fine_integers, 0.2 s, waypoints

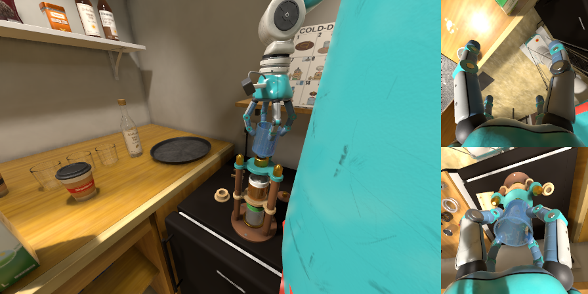R 209 -432 324, -3 0 -100, 50 -86 -2, 53, tips 0 -33 122, 33 0 122, 0 34 122, -34 0 123. L 477 104 426, 0 0 -100, 0 -100 0, 126, tips 0 73 123, 73 0 123, 0 -73 123, -73 0 123. Base. Head -58 25. Camera 124 -78 443, 48 -77 -42, -85 -53 0
20940,-43228,32399,-30221,-8133,487,5343,0,-3314,12247,3331,0,12213,0,3369,12210,-3381,0,12277,47674,10360,42617,-31414,3,19,12610,0,7271,12312,7280,0,12308,0,-7278,12309,-7279,0,12308,0,0,0,-10099,4362

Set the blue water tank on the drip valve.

21041,-43231,32074,-30247,-8144,398,3820,0,-2357,12005,2024,0,11878,0,1893,11823,-1943,0,11910,47756,10342,42604,-31415,1,13,12610,0,7274,12311,7281,0,12307,0,-7281,12308,-7280,0,12308,-1,-4,3,-10092,4361
